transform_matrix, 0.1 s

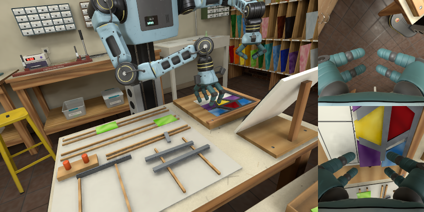R 418 -20 889, 15 -4 -99, 96 -24 16, 57, tips 19 -36 119, 19 37 119, -19 36 119, -19 -36 119. L 397 332 979, 0 0 -100, -86 -51 0, 20, tips 19 18 109, 19 -18 109, -19 -18 109, -19 18 109. Base. Camera 818 -554 1211, -74 52 -43, 62 77 -13
right matrix: 0.249 0.957 0.150 0.418 0.969 -0.245 -0.042 -0.020 -0.003 0.156 -0.988 0.889; gripper: 0.057; thumb: 0.019 -0.036 0.119; index: 0.019 0.037 0.119; middle: -0.019 0.036 0.119; ring: -0.019 -0.036 0.119
left matrix: 0.508 -0.861 -0.001 0.397 -0.861 -0.508 -0.004 0.332 0.003 0.002 -1.000 0.979; gripper: 0.020; thumb: 0.019 0.018 0.109; index: 0.019 -0.018 0.109; middle: -0.019 -0.018 0.109; ring: -0.019 0.018 0.109
base: 0.000 0.000 0.000

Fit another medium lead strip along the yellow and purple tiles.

right matrix: 0.248 0.957 0.150 0.420 0.969 -0.245 -0.042 -0.029 -0.003 0.156 -0.988 0.890; gripper: 0.046; thumb: 0.019 -0.027 0.112; index: 0.019 0.028 0.112; middle: -0.019 0.027 0.112; ring: -0.019 -0.027 0.112
left matrix: 0.508 -0.861 -0.001 0.397 -0.861 -0.508 -0.004 0.332 0.003 0.003 -1.000 0.979
